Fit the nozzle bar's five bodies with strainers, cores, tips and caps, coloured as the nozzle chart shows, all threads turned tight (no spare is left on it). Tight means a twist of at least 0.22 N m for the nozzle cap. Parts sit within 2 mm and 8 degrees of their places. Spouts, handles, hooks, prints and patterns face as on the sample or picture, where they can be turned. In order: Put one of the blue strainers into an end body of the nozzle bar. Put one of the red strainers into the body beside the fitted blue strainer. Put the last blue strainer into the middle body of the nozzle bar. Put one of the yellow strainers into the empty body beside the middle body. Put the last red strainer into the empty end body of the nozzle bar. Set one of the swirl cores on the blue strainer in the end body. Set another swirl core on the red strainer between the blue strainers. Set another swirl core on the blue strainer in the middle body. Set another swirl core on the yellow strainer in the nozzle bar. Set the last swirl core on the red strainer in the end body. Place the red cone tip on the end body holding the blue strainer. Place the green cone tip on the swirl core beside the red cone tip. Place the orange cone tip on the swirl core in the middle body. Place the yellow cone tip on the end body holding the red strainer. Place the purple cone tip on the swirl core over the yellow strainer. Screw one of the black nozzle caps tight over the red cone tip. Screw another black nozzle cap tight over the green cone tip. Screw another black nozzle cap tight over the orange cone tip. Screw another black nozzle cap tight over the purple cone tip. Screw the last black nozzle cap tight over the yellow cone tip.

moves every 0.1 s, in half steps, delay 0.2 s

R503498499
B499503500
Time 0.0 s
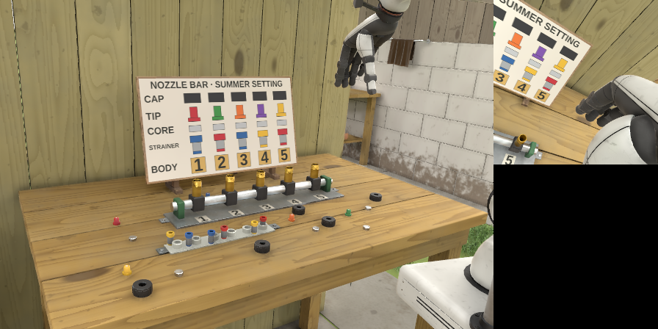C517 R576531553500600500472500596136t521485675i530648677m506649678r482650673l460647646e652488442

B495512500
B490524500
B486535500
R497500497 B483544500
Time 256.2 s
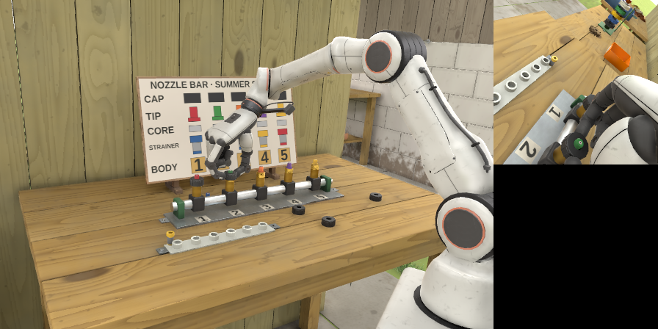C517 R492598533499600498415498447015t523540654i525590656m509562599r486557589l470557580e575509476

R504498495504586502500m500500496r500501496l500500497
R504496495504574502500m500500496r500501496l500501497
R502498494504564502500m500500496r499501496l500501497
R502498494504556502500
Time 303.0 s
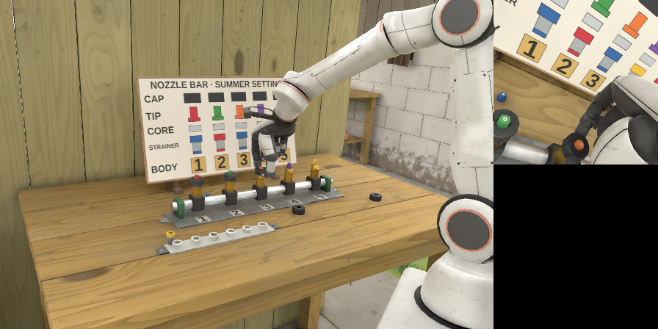C517 R516597545498600502485498599015t523541654i525591656m509564589r486561580l469559572e593490445

R497498497502584496500
R496498498502590496500
R496498498501592498500
R496498498499592497500
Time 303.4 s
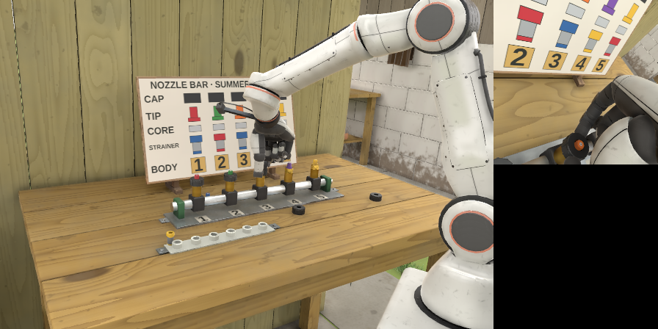C517 R516597544500600502536498593015t523541654i525591657m509564589r486561580l469559572e585493449

R496498498497590497500
R496498498499582497500t502505498i501495498
R498498499498550499500t500501499i500498499
R500498500498518499500t500499500i500501500
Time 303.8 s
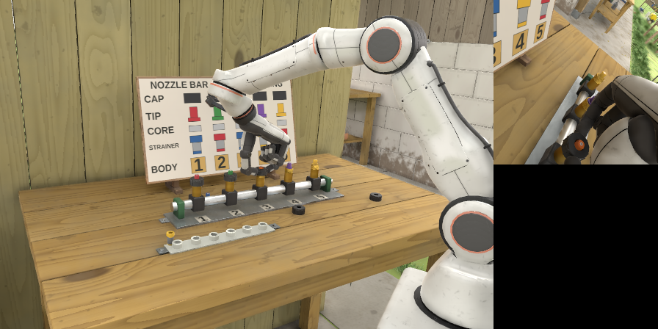C517 R515597544502600502587498549015t523541654i524591657m509564589r486561580l469559572e568503459

Rt500498500
R500498500t500498500i500501500
Rt500497500i500502500
Rt500496500i500503499
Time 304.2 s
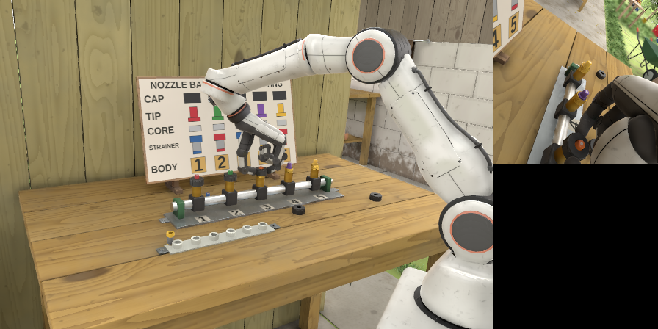C517 R515597544502600501593497536018t523539654i524593657m509564589r486561580l469559572e563508464

Rt500498500
Ri499502499m500499503r500499502l500499502
R503498499500492500500i500501500m500499508r500496505l500498505
R502498501500460500500t501501500m500499508r500497509l500498504
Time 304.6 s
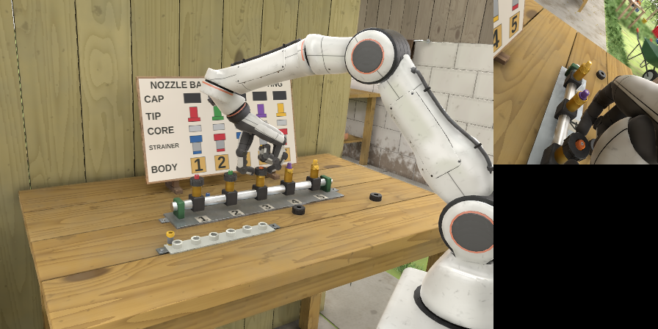C517 R515597544503600501593497536023t523536654i524596656m509564590r486561580l469559572e563508464

R504498502500426500500m500500509r500500506l501498507
R504496500502412501500m500500508r500499504l501500505
R504496500501410503500m499499507r500500503l501500504
R502498501501410503500l500500502
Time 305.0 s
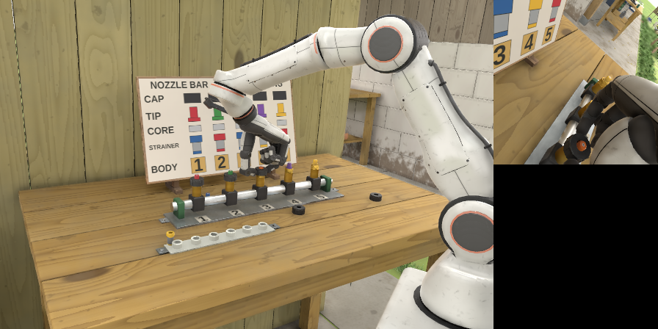C517 R515598545503600502567497574022t524537654i524596656m509562601r486559588l469556580e573500456

R502496501501410503500r500500503l500500502
R502496501501414503500m500500501r500500503l500500502
R502496501503424503500l501500502
R503498499501432503500r500499502l501499501
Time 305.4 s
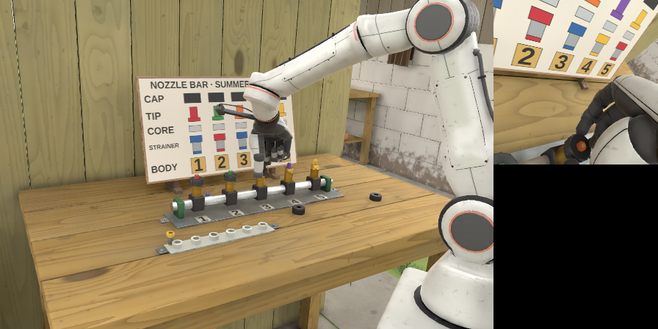C517 R515598545501600502514498599021t524537654i524596656m508561605r486558591l469557582e585493449

R503496499501442503500l501499501
R503496503501452503500
R504496502501460503500
R504496502500464504500
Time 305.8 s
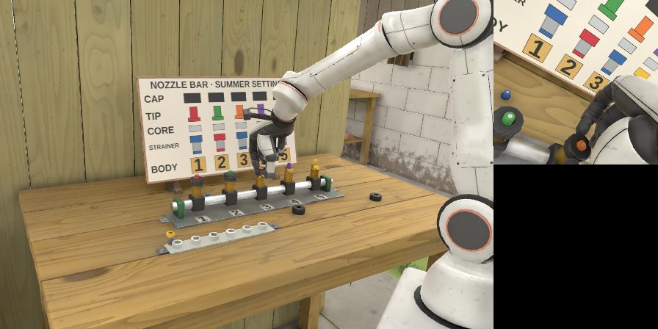C517 R515598545500600502466498594021t524537654i524596656m509562605r486557594l470556584e594490444

R502496501499466502500
R502498501499468502500
R502500501499470502500
R502498501499470502500
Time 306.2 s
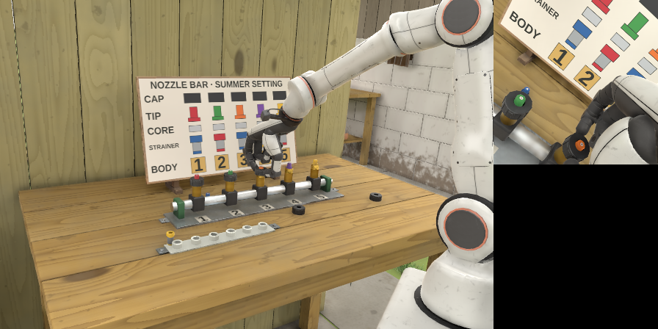C517 R515597545500600503442498581021t524537654i524596656m509562605r486557594l470556584e596490445

R500498500499468502500
R500498500499464502500
R500498500497460501500
R500498500497456501500
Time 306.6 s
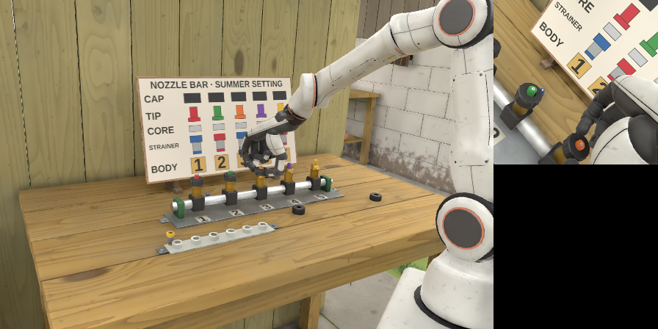C517 R515597545499600502421498562021t524537654i524596656m509562605r486557594l470556584e596490448

R500498500498450504500
R500500500498444504500
R499498502497434501500
R497498501497424501500
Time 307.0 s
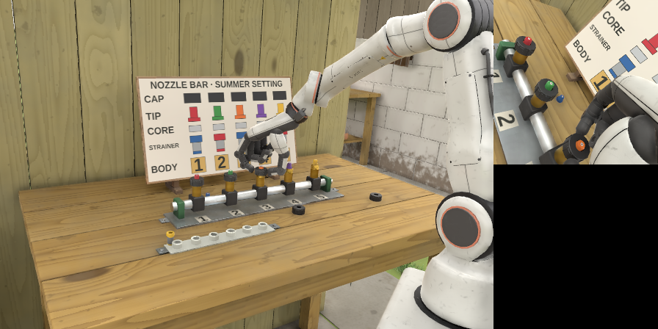C517 R515597545498600502406498534021t524537654i524596656m509562605r486557594l470556584e595492453

R500500500497416501500
R501500498496412498500
R500500500496412498500i500497500
R501502498496412498500i500495500
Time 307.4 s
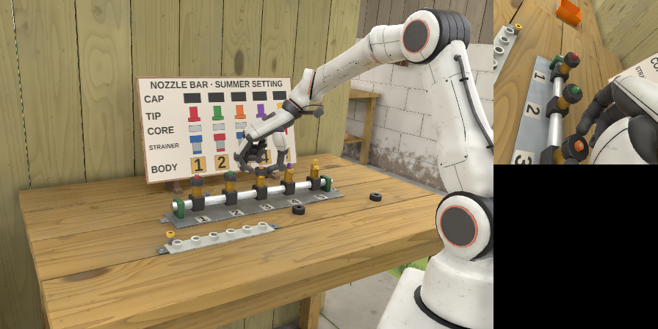C517 R514597545497600501406498467021t524537654i524596656m509562606r486557594l470556584e588501472

R501502498496416498500
R499500497497444497500i500495500
R502500496495480496500t500501500i500499499
R505498498497524497500t500504499i500497498m500500498r500501498l500500499
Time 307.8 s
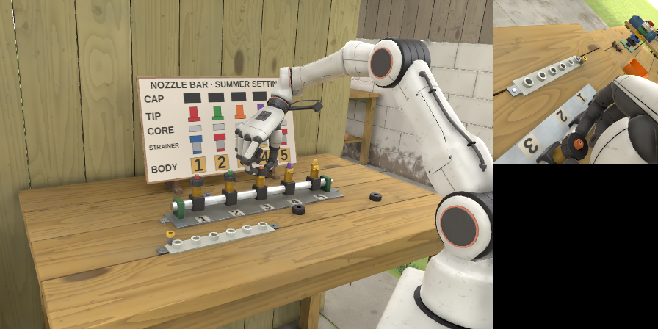C517 R514597545497600499437497422019t524537654i524593657m509561605r486557594l470556584e580512483

R504500502498562499500t501506498i501495497m500499495r500500496l500500496
R504496500500582500500t501508498i501493498r500500496l501501496
R504496500500590500500m500500495r500500496l501501496
R505496498502592501500t501507498i501493498m500500495r500500496l501501496
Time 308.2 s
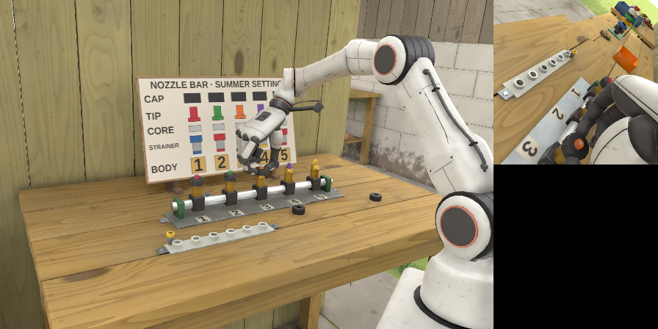C517 R514598545499600498419498441015t524540654i525591655m509561602r486557591l470556582e582510482

R505498498504592502500t501508498i501493498r500500496
R506498496504590502500i501492498m500500496r500501496l500501497
R504496495504580502500m501500496r499501496l500501497
R504498495504568502500
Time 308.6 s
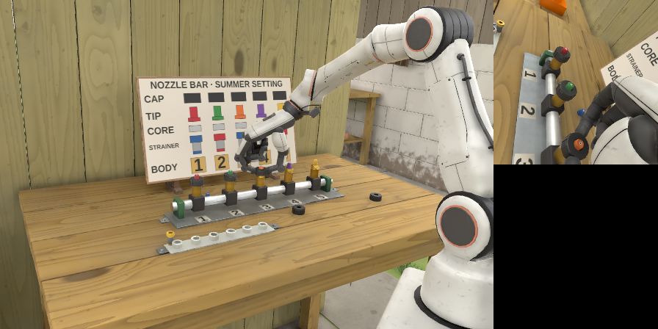C517 R515598546498600499401499513014t523540654i525591656m509561596r486557586l470557577e592495461

R502498494504558500500m500501496r499501496l500501497
R502498494503550499500
R502498496503544499500
R502498496503540499500t502508498m500502498r500502499l500501499
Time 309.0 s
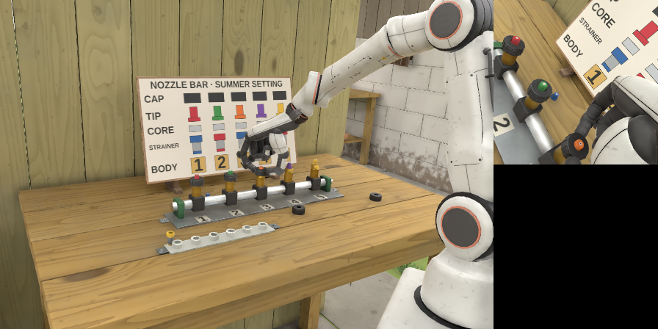C517 R515598546498600500415498552015t523540654i525591656m509562592r486558582l469558574e595492452

R502498496503536499500
R502500496503532499500
R500500496503530499500r500502499
R500498496502532501500
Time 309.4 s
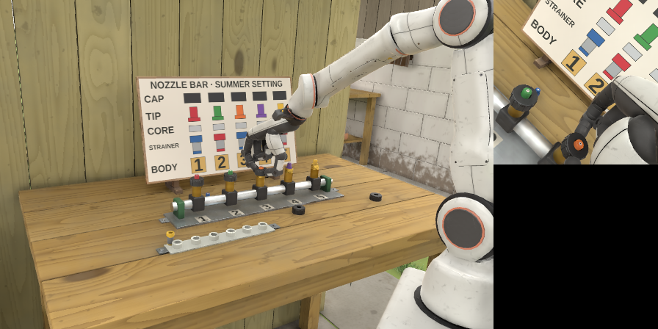C517 R515597545498600501435498576016t523540655i525591657m509564589r486560580l469560573e596490446

R499500497500534500500
R499500497501536498500
R499498497501538498500
R499500497503542499500
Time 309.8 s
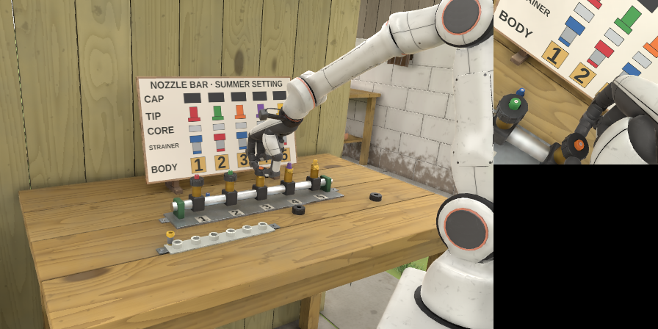C517 R515597545498600501453498588016t523540655i525590657m509564589r486561580l469560573e596490445

R499500497501552498500
R499498497501560498500
R497500497501570498500
R497498497501580498500
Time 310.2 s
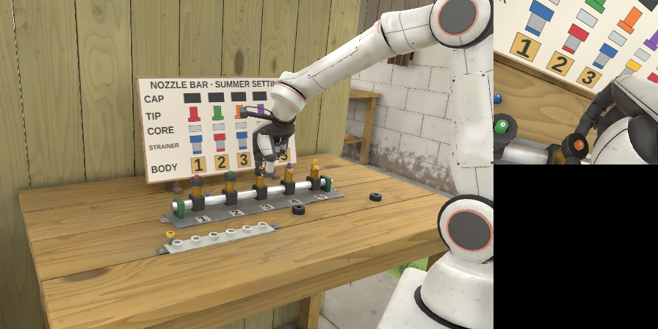C517 R516598545499600502486498599016t523540655i525590657m509564589r486561580l469560573e593490444

R497498497501588498500t503508497
R496500498501592498500
R496500498499592497500
R496498498499590497500
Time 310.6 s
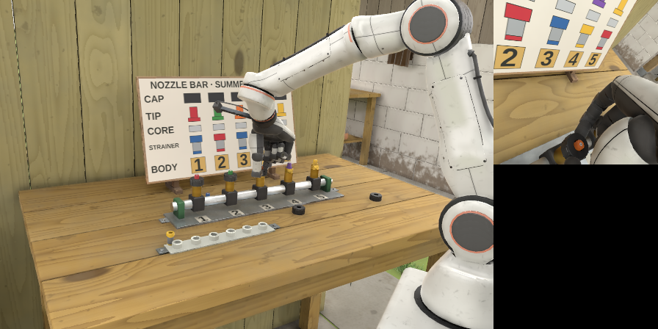C517 R516598544500600503554498584016t523540655i525590657m509564589r486561580l469560573e578496452

R496500498499590497500t503507498i501493497
R496500498499564497500t501503499i500497499
R497500501498528499500t500499500i500499500
R499498502498508499500i500501500
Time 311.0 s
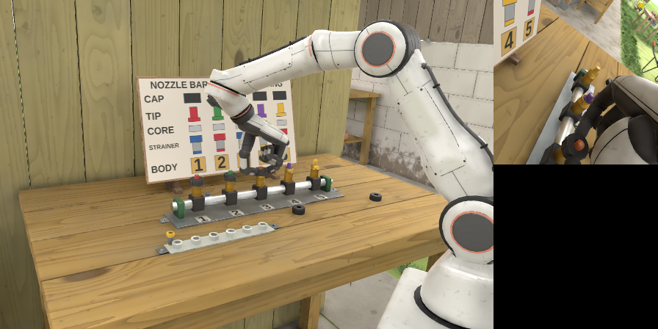C517 R515598544502600502592497539016t523540654i524591657m509564589r486561580l469560573e564507463

Rt500498500i500501500
R500500500t500498500i500502500
Rt500496500i500503499
Rt500497500
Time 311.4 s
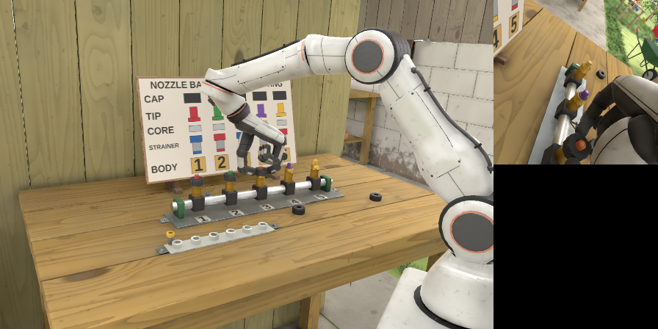C517 R515598544503600501593497535019t522538655i524593657m509564589r486561580l469560573e563509464

Rt500499500
R503498499500472500500t501501500i500501500m500498507r500496504l501497504
R504498502500434500500m500499508r500495506l500498504
R504496500500412500500m500500508r500499507l501497508
